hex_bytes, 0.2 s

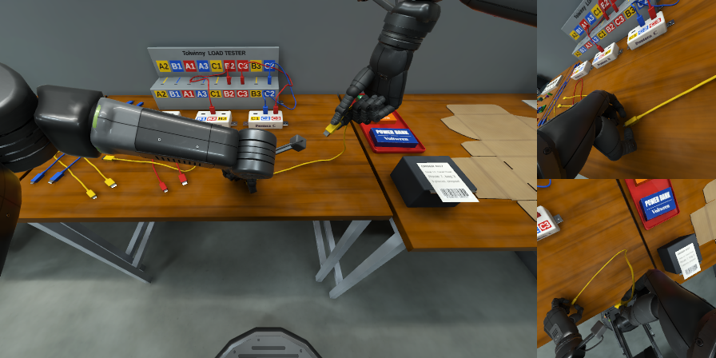R 140 227 340, -65 69 -32, 63 73 29, 0, tips 14 37 124, 16 55 126, 6 45 63, -10 42 56, -22 42 51. L -58 418 339, 0 100 0, 46 0 -89, 11, tips 17 -28 107, 18 -66 107, 6 -43 74, -10 -40 66, -22 -39 60. Base. Head 0 36. Camera 424, 0 76 64, 100 0 0

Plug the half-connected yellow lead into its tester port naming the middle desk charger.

800800800800800800FFF800800800800800800800800800800800800800800800801800855800800800E02800800800800800800800800800800800800800800800800800800800800
